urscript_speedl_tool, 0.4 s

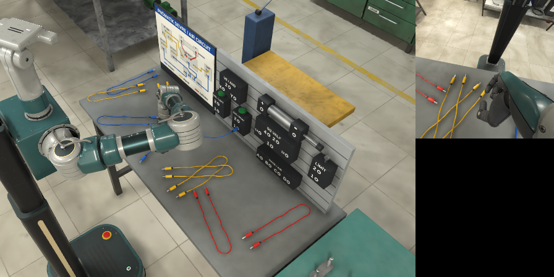R -138 1161 992, 45 87 -19, -84 35 -41, 10, tips 17 29 106, 17 65 108, 6 44 74, -10 40 66, -22 39 59. Base. Camera 1277, 0 74 67, 100 0 0

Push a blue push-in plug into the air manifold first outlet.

speedl(in_tool([-0.048, 0.117, -0.059, -0.66, 0.50, 1.08]), a=5)
rq_move(228)
set_thumb([0.000, 0.000, 0.000])
set_index([0.000, 0.000, 0.000])
set_middle([0.000, 0.000, 0.000])
set_ring([0.000, 0.000, 0.000])
set_little([0.000, 0.000, 0.000])
set_base([0.000, 0.000, 0.000])
